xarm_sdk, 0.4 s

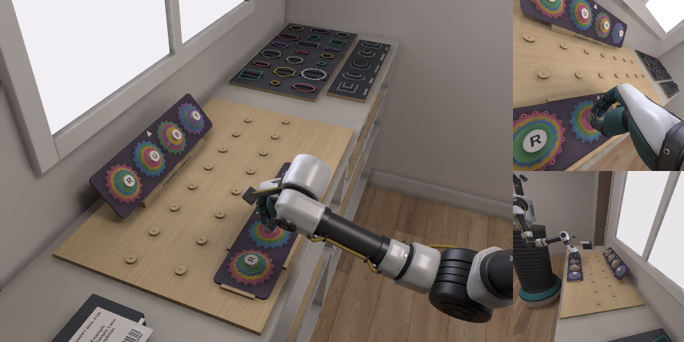R 490 -441 55, 1 0 -100, 70 -72 0, 7, tips 15 36 124, 24 58 125, 7 57 125, -10 40 66, -21 39 59. Base. Camera 264 256 756, 28 -74 -61, -93 -37 2
arm.set_servo_cartesian([490.5, -440.8, 55.3, 179.7, -0.6, 44.2])
arm.set_gripper_position(62)
arm.move_thumb(14.9, 35.5, 124.3)
arm.move_index(23.7, 57.7, 125.0)
arm.move_middle(6.6, 57.5, 124.7)
arm.move_ring(-9.6, 40.3, 65.9)
arm.move_little(-21.4, 39.4, 59.5)
base.move(0.0, 0.0, 0.0)

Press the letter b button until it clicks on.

arm.set_servo_cartesian([489.1, -439.8, 69.5, 180.1, -0.4, 44.2])
arm.set_gripper_position(73)
arm.move_thumb(14.7, 35.1, 124.2)
arm.move_index(24.2, 58.8, 125.6)
arm.move_middle(6.7, 58.8, 125.7)
arm.move_ring(-9.6, 40.3, 66.1)
arm.move_little(-21.2, 39.4, 59.7)
